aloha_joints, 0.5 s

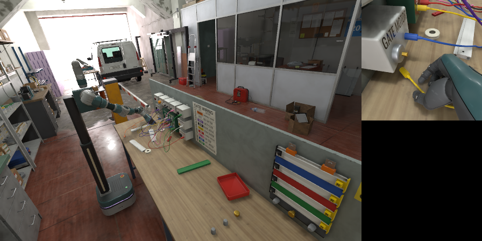R joints 50 -7 -76 39 4 -88 167, 646 -12 879, 59 -4 -81, -12 -99 -3, 8, tips 15 31 124, 16 64 126, 6 44 74, -10 40 66, -21 39 60. Torso joints 867. Base. Camera 80 -1814 1763, 40 80 -44, 86 -49 -11
[0.864, -0.114, -1.331, 0.686, 0.068, -1.537, 2.919, 0.09, 0.015, 0.031, 0.124, 0.016, 0.064, 0.126, 0.006, 0.044, 0.074, -0.010, 0.040, 0.066, -0.021, 0.039, 0.060, 0.867, 0.000, 0.000, 0.000]

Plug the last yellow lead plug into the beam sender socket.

[0.867, -0.125, -1.345, 0.652, 0.081, -1.512, 2.924, 0.06, 0.015, 0.033, 0.124, 0.016, 0.061, 0.126, 0.006, 0.044, 0.074, -0.010, 0.040, 0.066, -0.021, 0.039, 0.059, 0.867, 0.000, 0.000, 0.000]
